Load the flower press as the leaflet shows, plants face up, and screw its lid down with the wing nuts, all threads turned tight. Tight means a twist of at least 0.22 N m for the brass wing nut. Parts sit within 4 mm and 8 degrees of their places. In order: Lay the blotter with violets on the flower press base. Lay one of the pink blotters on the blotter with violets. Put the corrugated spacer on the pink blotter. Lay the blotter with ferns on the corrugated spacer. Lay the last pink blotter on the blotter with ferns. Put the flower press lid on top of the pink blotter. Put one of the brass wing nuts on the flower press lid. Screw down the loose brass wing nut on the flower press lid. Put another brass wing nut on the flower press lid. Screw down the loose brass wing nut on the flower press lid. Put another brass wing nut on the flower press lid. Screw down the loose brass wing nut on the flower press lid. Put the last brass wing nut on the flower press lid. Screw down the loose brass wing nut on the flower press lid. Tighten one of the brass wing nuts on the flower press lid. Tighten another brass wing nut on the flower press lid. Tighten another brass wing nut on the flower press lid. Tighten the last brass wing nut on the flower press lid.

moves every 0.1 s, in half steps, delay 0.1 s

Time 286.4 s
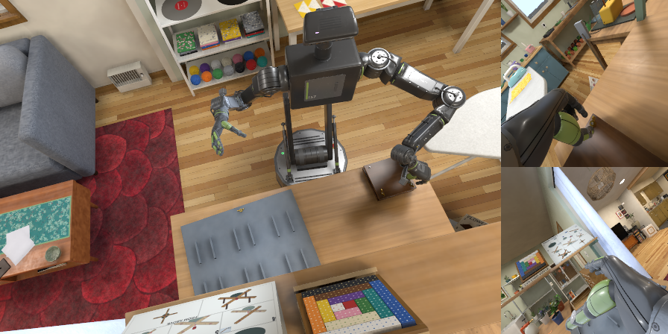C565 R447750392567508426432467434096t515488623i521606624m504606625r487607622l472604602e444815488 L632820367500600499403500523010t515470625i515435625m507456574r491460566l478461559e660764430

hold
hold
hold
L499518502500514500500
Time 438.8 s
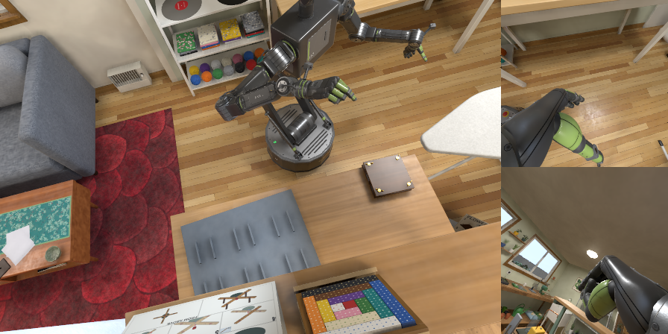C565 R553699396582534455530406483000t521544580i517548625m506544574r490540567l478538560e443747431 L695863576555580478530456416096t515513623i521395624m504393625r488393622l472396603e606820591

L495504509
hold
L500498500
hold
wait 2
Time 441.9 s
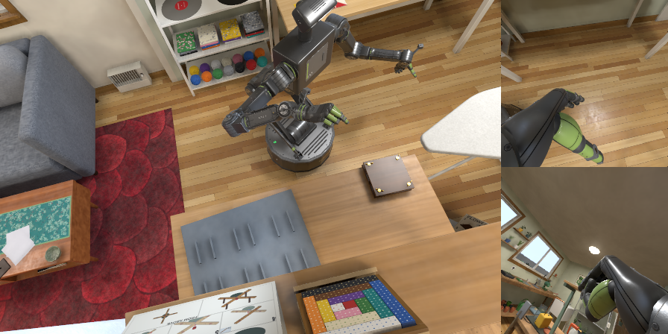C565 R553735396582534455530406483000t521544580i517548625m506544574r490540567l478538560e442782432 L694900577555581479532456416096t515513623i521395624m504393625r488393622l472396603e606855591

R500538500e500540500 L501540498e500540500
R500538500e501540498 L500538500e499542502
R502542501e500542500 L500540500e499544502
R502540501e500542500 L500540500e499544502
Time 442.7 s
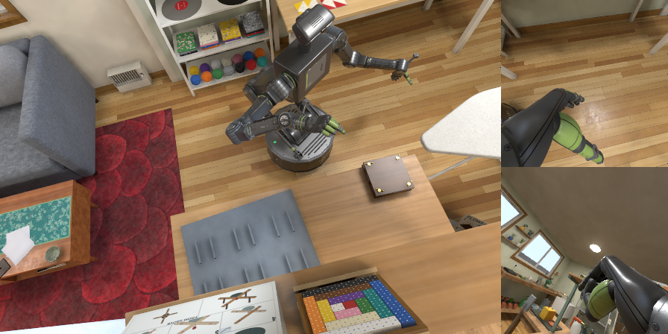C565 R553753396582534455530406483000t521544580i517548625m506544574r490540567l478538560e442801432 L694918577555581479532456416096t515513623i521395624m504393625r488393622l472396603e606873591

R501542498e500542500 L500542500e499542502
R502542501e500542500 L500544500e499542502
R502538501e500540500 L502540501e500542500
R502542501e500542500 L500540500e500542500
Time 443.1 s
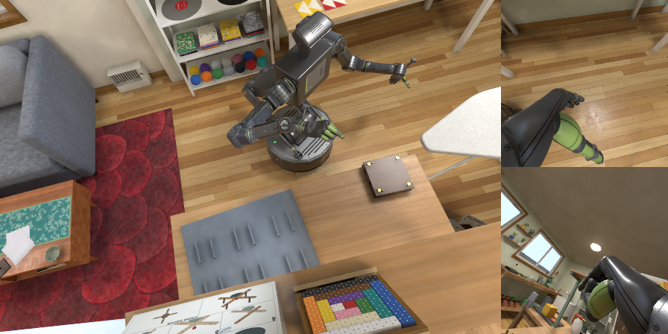C565 R552762396582534455530406483000t521544580i517548625m506544574r490540567l478538560e442810432 L694927577555581479532456416096t515513623i521395624m504393625r488393622l472396603e606882591

R501542498e500544500 L500542500e500542500
R501544498e500544500 L500544500e498542499
R500538500e500540500 L500540500e500542500
R500540500e500542500 L501540498e500542500
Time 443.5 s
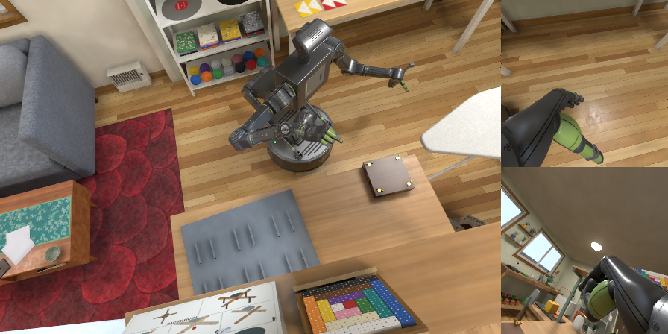C565 R553772396582534455530406483000t521544580i517548625m506544574r490540567l478538560e442819432 L694936577555581479532456416096t515513623i521395624m504393625r488393622l472396603e606891591

R500540500e500542500 L500540500e500542500
R503544499e500542500 L500542500e500542500
R502540501e500542500 L500542500e499542502
R500540500e500542500 L500540500e499542502
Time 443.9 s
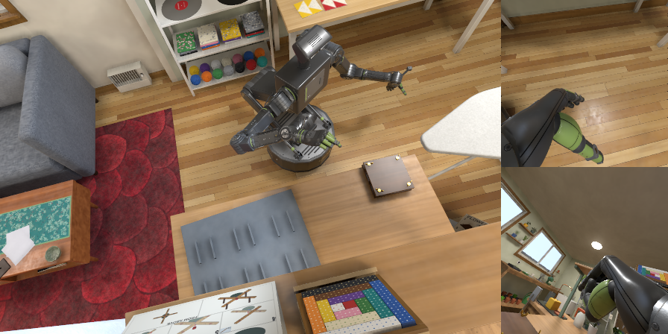C565 R552781396582534455530406483000t521544580i517548625m506544574r490540567l478538560e442828432 L694945577555581479532456416096t515513623i521395624m504393625r488393622l472396603e606901591

R501540498e500540500 L502538501e500542500
R501542498e500542500 L502542501e500542500
R503542499e500544500 L501544498e500544500
R503540499e501542498 L501540498e499544502
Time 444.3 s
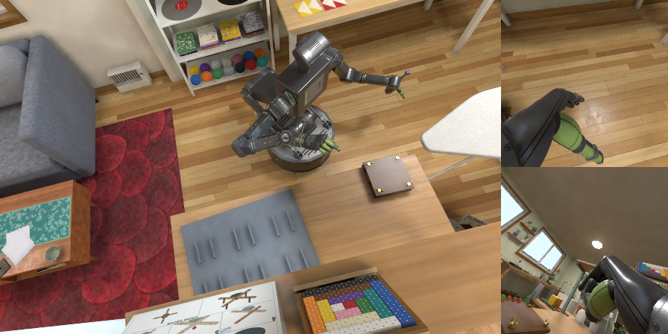C565 R552791396582534455530406483000t521544580i517548625m506544574r490540567l478538560e442839432 L694956577555581479532456416096t515513623i521395624m504393625r488393622l472396603e606912591

R500532500e504538498 L500532500e501542503
R500526500e503532499 L500526500e501534503
R500520500e501522498 L500520500e499524502
R503512499e500514500 L500512500e498514499
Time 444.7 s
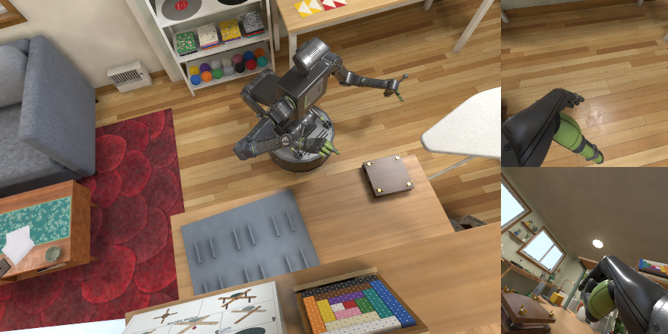C565 R552797396582534455530406483000t521544580i517548625m506544574r490540567l478538560e442845431 L694962577555581479532456416096t515513623i521395624m504393625r488393622l472396603e606918591

R503506499 L500506500e498506499
hold
R500500500
hold
hold
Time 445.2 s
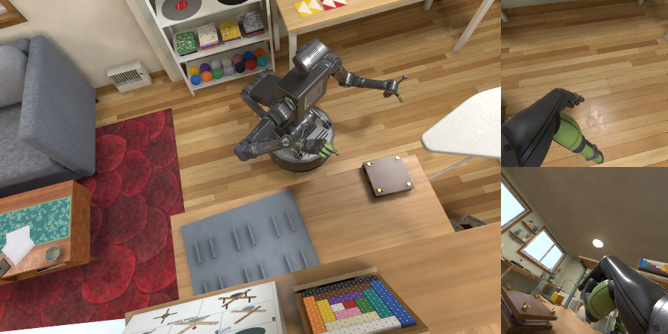C565 R553799396582534455530406483000t521544580i517548625m506544574r490540567l478538560e443847431 L694963577555581479532456416096t515513623i521395624m504393625r488393622l472396603e606920591

hold
R500506500e500508500 L500508500e500508500
R500520500e500520500 L500522500e500522500
R501534498e500534500 L500534500e500534500
R503536499e500536500 L501534498e500536500
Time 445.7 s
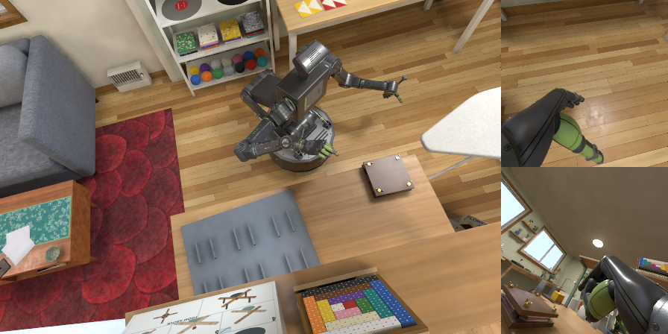C565 R552803396582534455530406483000t521544580i517548625m506544574r490540567l478538560e442851431 L694968577555581479532456416096t515513623i521395624m504393625r488393622l472396603e606924591

R503526499e500526500 L503524499e500528500
L502510501e500512500
Le499500502
R501502498 L500500500
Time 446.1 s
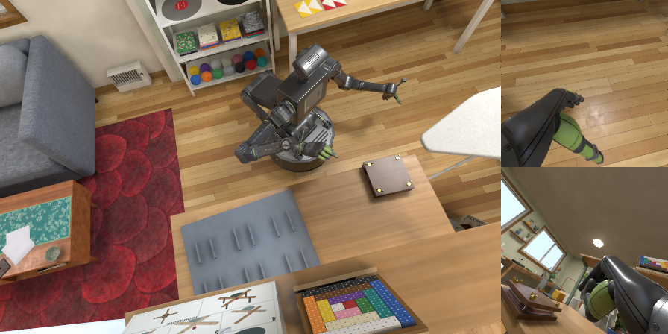C565 R553806396582534455530406483000t521544580i517548625m506544574r490540567l478538560e443854431 L694971577555581479532456416096t515513623i521395624m504393625r488393622l472396603e606928591

hold
hold
B501500499
B504503492
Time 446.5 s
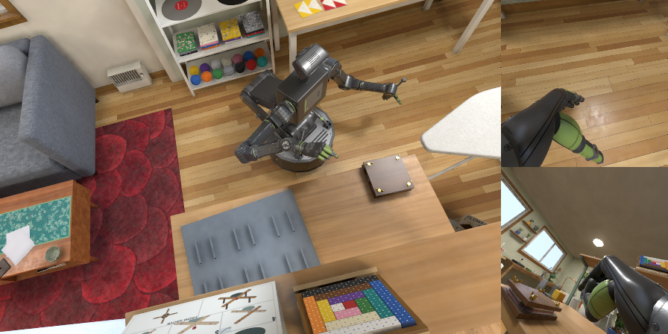C565 R552806396582534455530406483000t521544580i517548625m506544574r490540567l478538560e442854431 L694971577555581479532456416096t515513623i521395624m504393625r488393622l472396603e606928591

B509506481
B516510469
B522514458
B528517449
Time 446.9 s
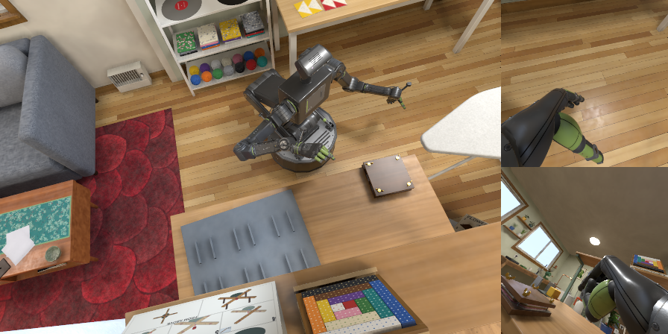C565 R548806393579534449528406481000t521544580i517548625m506544574r490540567l478538560e441854435 L702971564553581475526456414096t515513623i521395624m504393625r488393622l472396603e613928586

B532519440
B536521432
B538522428
B540523424
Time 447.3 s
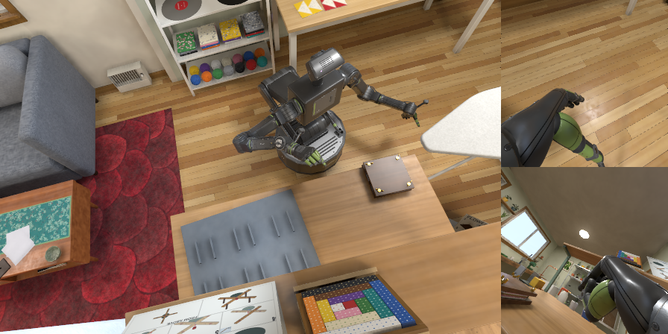C565 R535806386566534433524406476000t521544580i517548625m506544574r490540567l478538560e439854451 L722971520546581464507456410096t515513623i521395624m504393625r488393622l472396603e641928558

B541523422
B541523423
B540523425
B538522428
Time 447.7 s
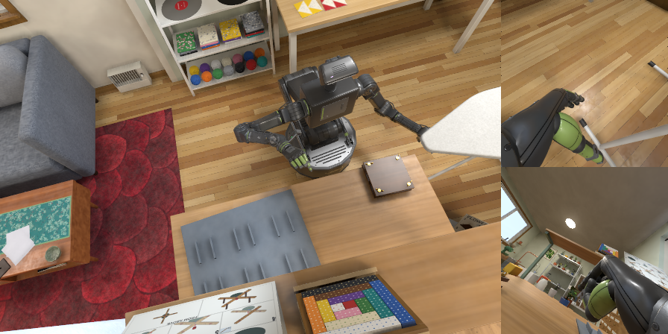C565 R521806382551534421518406471000t521544580i517548625m506544574r490540567l478538560e440854463 L732971475538581456489456411096t515513623i521395624m504393625r488393622l472396603e658928533

B535520434
B531518442
B526516450
B520512461
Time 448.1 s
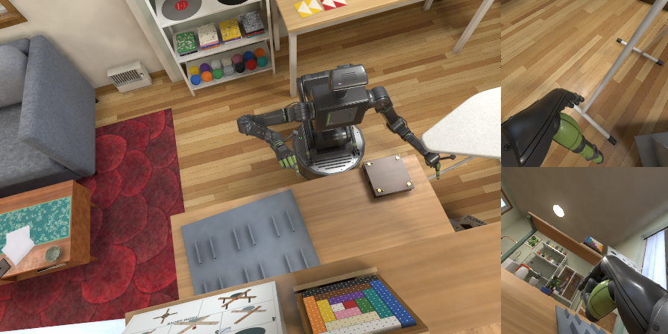C565 R508806381535534413513406468000t521544580i517548625m506544574r490540567l478538560e444854476 L732971432529581449472456414096t515513623i521395624m504393625r488393622l472396603e671928502

L500498500498500499500 B515509472
B509506483
B503504493
L499496502 B503509496
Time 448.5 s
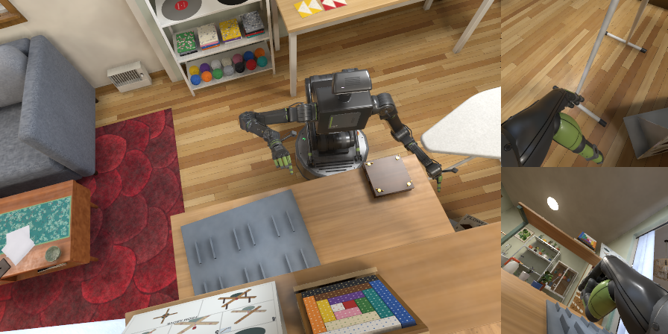C565 R502807381529534411510406467000t521544580i517548625m506544574r490540567l478538560e446854482 L730971415525581447466456417096t515513623i521395624m504393625r488393622l472396603e675928486

B506521492
B512535484
B516546480
B518553477
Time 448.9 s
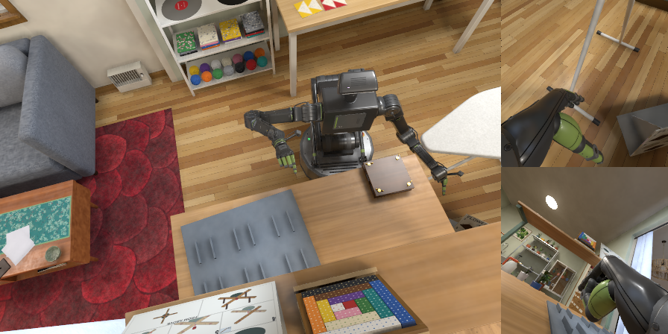C565 R509806381526534410509406467000t521544580i517548625m506544574r490540567l478538560e454854483 L737971408524581446463456418096t515513623i521395624m504393625r488393622l472396603e683928482

B519557475
B520557474
B520555475
B517548479
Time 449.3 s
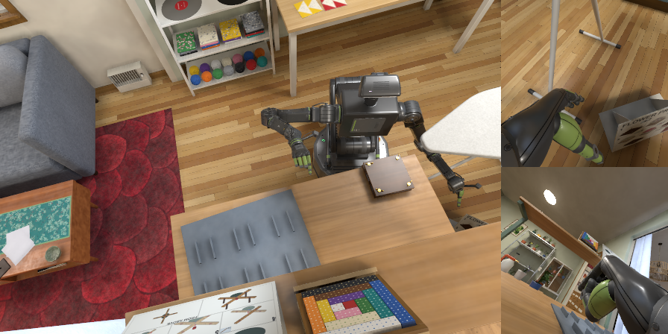C565 R525806379519534408507406467000t521544580i517548625m506544574r490540567l478538560e477854485 L755971388519581444457456421096t515513623i521395624m504393625r488393622l472396603e705928467

B514540482
B509528487
B505515493
hold
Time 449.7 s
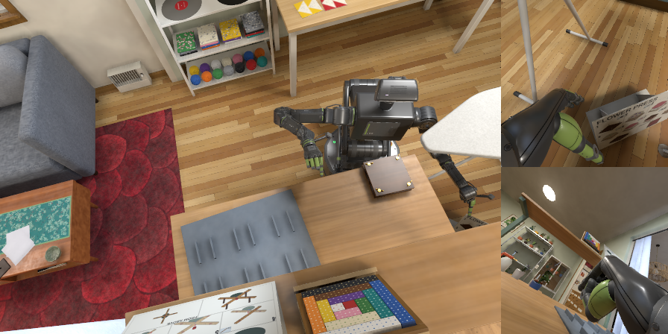C565 R535806376514534407505406466000t521544580i517548625m506544574r490540567l478538560e494854485 L765972375516581444453456423096t515513623i521395624m504393625r488393622l472396603e721928454

hold
hold
hold
hold
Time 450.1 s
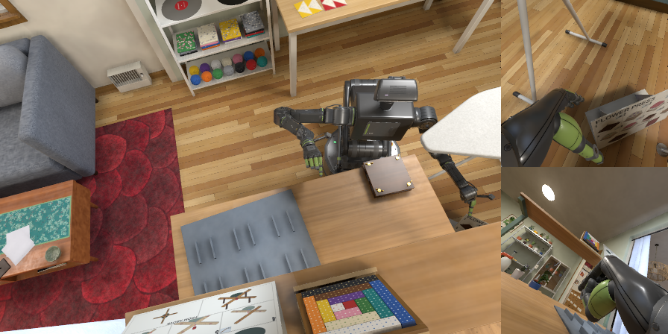C565 R534807377514534407505406466000t521544580i517548625m506544574r490540567l478538560e495854485 L765971375517581443453456424096t515513623i521395624m504393625r488393622l472396603e721928454

hold
hold
L506518497t500489501i500505501m500507500r500506500l500505503
L514536492500498500500t500483501i500512501m500513500r500512500l500510505
L517546491t500485501i500514501m500513501r500511500l501510505
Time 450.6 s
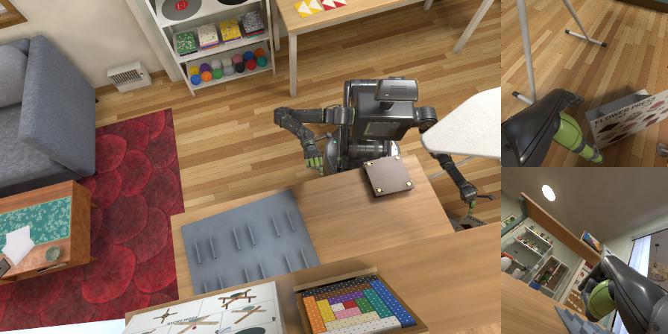C565 R535806377514534407505406466000t521544580i517548625m506544574r490540567l478538560e495854485 L765972375517581443453456424096t515510623i521396625m504395625r488395622l472398603e721928453

L518546489500498500500t500487500i500511500m500513500r500511500l501510504
L518544489500496500500t500487500i500510500m500512500r500511500l500511502
L514540487t500487500i500510500m500512500r500511500l500511501
L511534488t500488500i500511500m500512500r500511500l500511500
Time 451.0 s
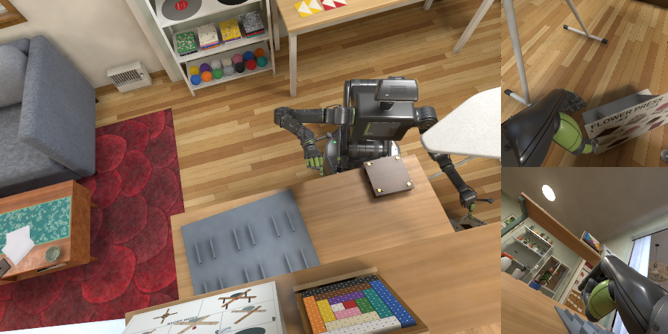C565 R535806377514534407505406466000t521544580i517548625m506544574r490540567l478538560e495854485 L769983372518581444455456422059t515488624i521414626m504414625r488412622l473414610e720927448

L508526486t500490500i500511500m500512500r500512500l500510500
L507522483t500491500i500512500m500512500r500512500l500511500
L506522482t500498500i500506500m500505500l500505500
L506522482t500496499i500504499r500508500l500505500
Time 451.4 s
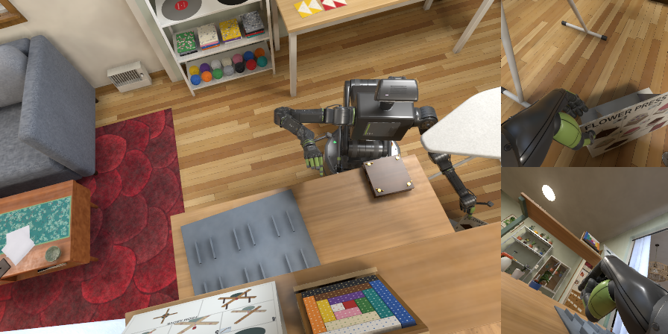C565 R535806377514534407505406466000t521544580i517548625m506544574r490540567l478538560e495854485 L771990369518581444455456423032t515476624i521428626m504429625r488427622l472428609e719925442

L505522484t500498500i500505500m500504500l500503500
L506520485t500497500i500505500m500505500r500504500l500503500
L506518485t500497500
L503510490t500493499i500504499m500502499
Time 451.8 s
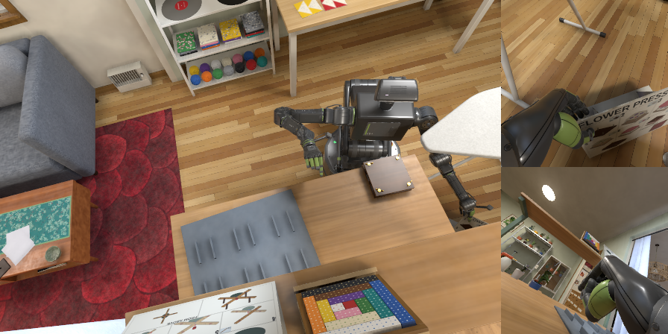C565 R535806377514534407505406466000t521544580i517548625m506544574r490540567l478538560e495854485 L772994366518581444455456423026t515474624i521433626m504433625r488433622l472431609e719923438

Lt500499500i500501500m500501500
hold
Lt500498500i500504500m500504500r500505500l500506500
Lt500497500i500505500m500505500
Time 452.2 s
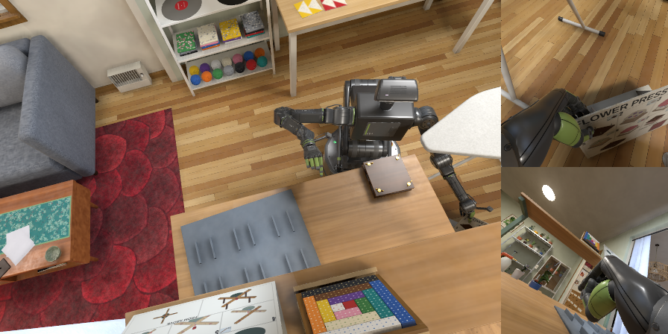C565 R535806377514534407505406466000t521544580i517548625m506544574r490540567l478538560e495854485 L772995365518581444455456422021t515471624i521435625m504435625r488434622l472432609e719922435

Li500505500m500505500r500506500l500506500
Lt500499500i500505500m500505500r500506500l500506500
Lt500502500i500505500m500505500r500506500l500506500
Li500506500m500505500r500506500l500506500
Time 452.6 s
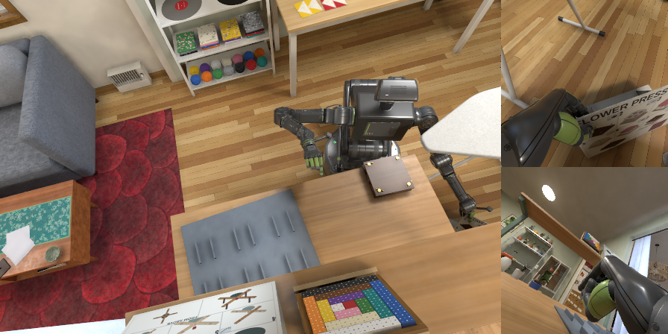C565 R535806377514534407505406466000t521544580i517548625m506544574r490540567l478538560e495854485 L772995365518581444455456423013t515469624i521442626m504441625r488442622l472440610e719922435

Li500506500m500505500r500506500l501506500
L500500500i500505500m500505500
Lt500498500i500502499m500501500
Lt501490498i500504498m500501499
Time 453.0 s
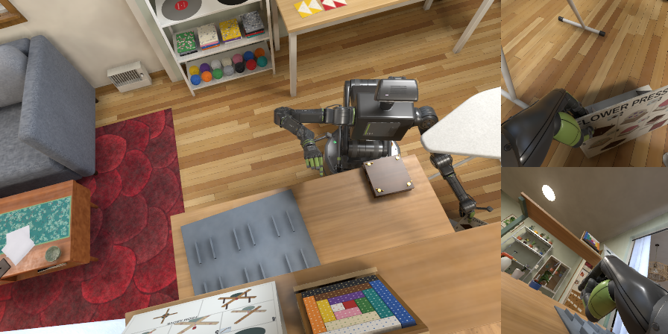C565 R535806377514534407505406466000t521544580i517548625m506544574r490540567l478538560e495854485 L772995365518581444455456422008t515471624i521449626m504448625r488448622l473447610e719922435

Lt500494500i500501500m500502500
Lt500497500m500501500r500505500l500504500
Lt500492498i500504498m500502499
Lt501485495i499508496m500503498
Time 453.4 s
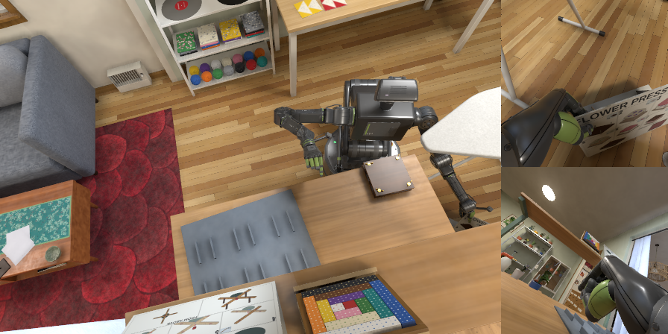C565 R535806377514534407505406466000t521544580i517548625m506544574r490540567l478538560e495854485 L772995365518581444455456422001t515466624i521450625m504449625r488451623l472450610e719922435

Lt502483494i499508496m500504498r500504498
Lt502482494i499509497m500504499r501504497
Lr501505497
Li499510496
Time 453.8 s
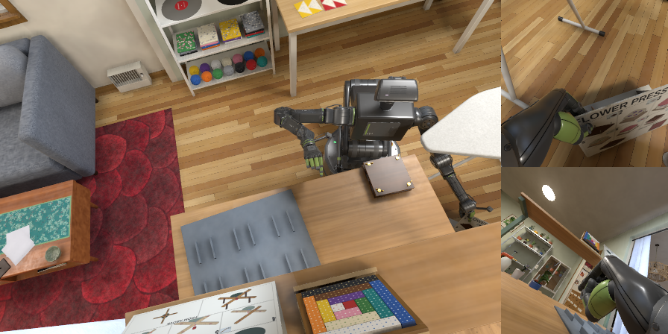C565 R535806377514534407505406466000t521544580i517548625m506544574r490540567l478538560e495854485 L772995365518581444455456423000t516464624i521451625m504451624r488451622l473451610e719922435

Lr501504498
hold
Li500509496
hold
L498502499
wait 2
L497492501t501483494m501504498
L493484500
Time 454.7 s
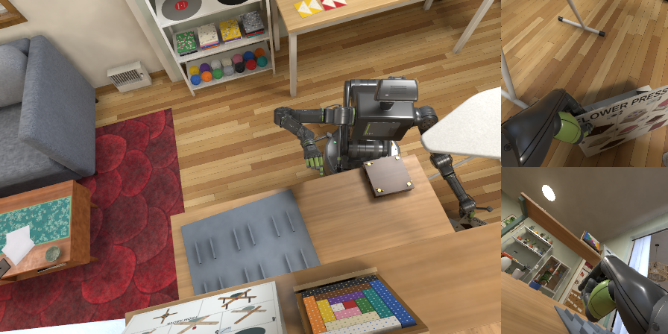C565 R535806377514534407505406466000t521544580i517548625m506544574r490540567l478538560e495854485 L772995365518581444455456422000t515464624i520451625m504451625r488451622l473451610e719923436

L485482498500496500500
L473488498500494500500
L463492500500494500500
L456496500500494500500
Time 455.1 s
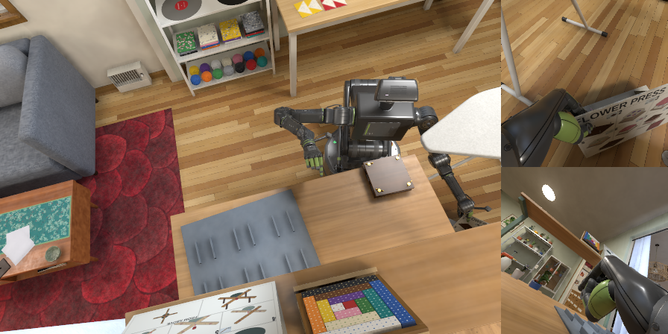C565 R535806377514534407505406466000t521544580i517548625m506544574r490540567l478538560e495854485 L768993365520581444457456421000t515464624i520451625m505451624r488451622l473451610e717924437

L447498500500492500500e479514509
L438498499500492500500e475514507
L434498499500490500500e469516505
L434500499500490500500
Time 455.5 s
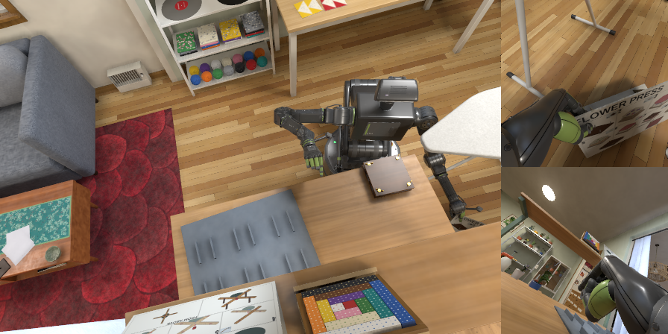C565 R535806377514534407505406466000t521544580i517548625m506544574r490540567l478538560e495854485 L756992365523581446461456419000t515464624i520451625m505451624r488452622l473451610e712927439

L434498499499490502500m500505497r500502499
L433498501499490502500
L433498505500490500500
L434500511500492500500
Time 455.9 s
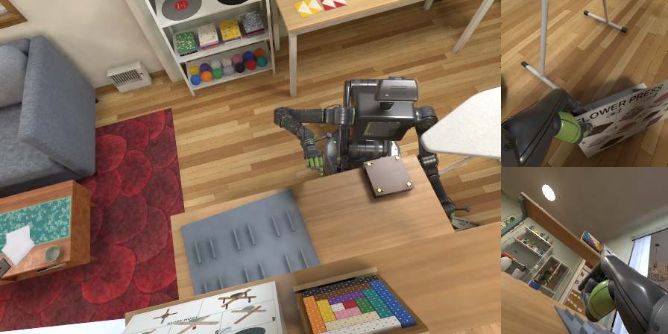C565 R535807377514534407505406466000t521544580i517548625m506544574r490540567l478538560e495854485 L741992365527581448468456416000t515464624i520451625m505451624r488452622l473451610e704930440

L441500519500502500500
L446500526500514500500
L451498534500522500500
L452498539502526501500
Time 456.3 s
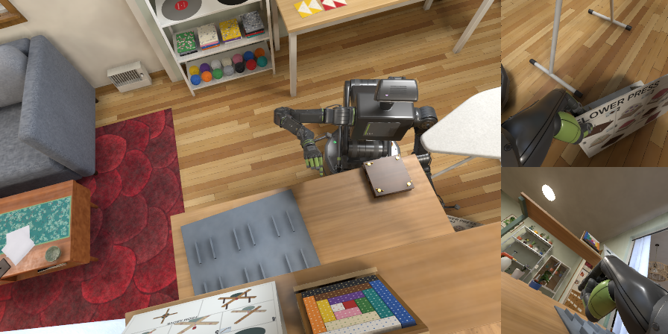C565 R535807377514534407505406466000t521544580i517548625m506544574r490540567l478538560e495854485 L729992369525581446464456418000t516464624i520450625m505451624r488453621l473451610e698934445

L454500545502530501500
L456502549500530500500
L458500550500530500500
L459500551500528500500
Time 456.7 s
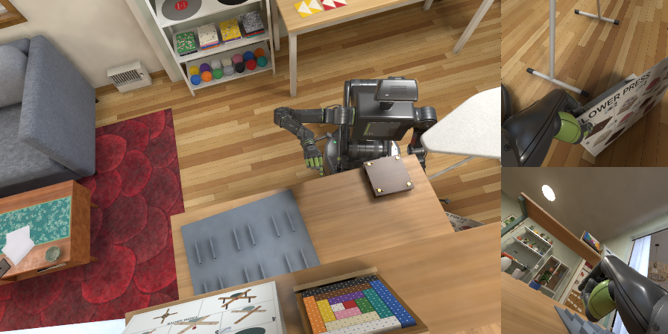C565 R535807377514534407505406466000t521544580i517548625m506544574r490540567l478538560e495854485 L719992379513581443447457427000t516464624i520450625m505452624r488454621l473451610e696938460

L461500552500528500500
L466500552500530500500i500512495m500502499r500501500
L472500549499530502500
L477500544499528502500
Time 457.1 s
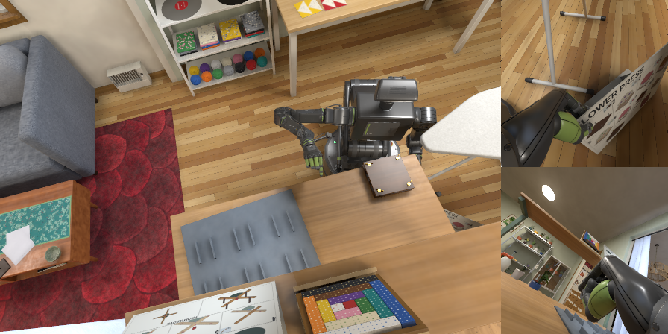C565 R534806377514534407505406466000t521544580i517548625m506544574r490540567l478538560e495854485 L710992391501581441433457440000t517464624i521450626m505453623r488454621l473451610e697938476

L482500540500528500500t498483493i498511495e530484552
L485500538500526500500e529484546
L489500535502524501500e512486544
L492500530502520501500
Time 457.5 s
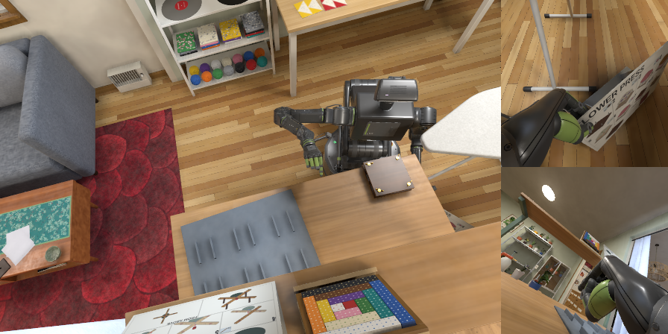C565 R534806377514534407505406466000t521544580i517548625m506544574r490540567l478538560e495855485 L706992400488581443422456455000t518464624i522449626m505453623r488455621l473451610e703934490

L494500527500516500500
L494500522500514500500
L494498518500512500500t497484494i498513495m500501500r500501500
L497500512500510500500
